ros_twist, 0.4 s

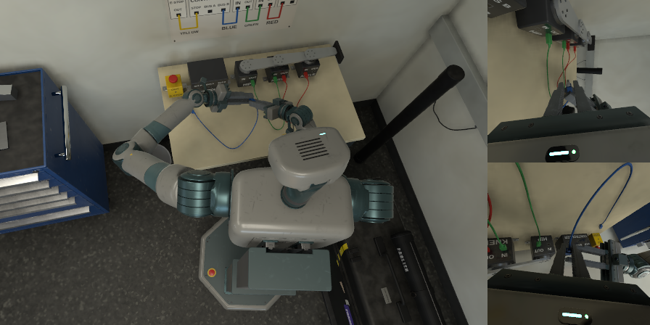R 594 53 125, 52 65 -56, -54 75 38, 15. L 613 76 130, 29 -89 -36, 21 -31 93, 24. Base. Camera -160 185 1395, 35 -7 -93, 2 -100 8

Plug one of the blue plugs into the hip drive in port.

right_twist: {linear: {x: 0.000, y: 0.000, z: 0.000}, angular: {x: 0.00, y: 0.00, z: 0.00}}
right_gripper: {position: 0.000}
left_twist: {linear: {x: -0.022, y: 0.078, z: 0.025}, angular: {x: 0.06, y: 0.04, z: 0.02}}
left_gripper: {position: 0.024}
cmd_vel: {linear: {x: 0.000, y: 0.000}, angular: {z: 0.000}}
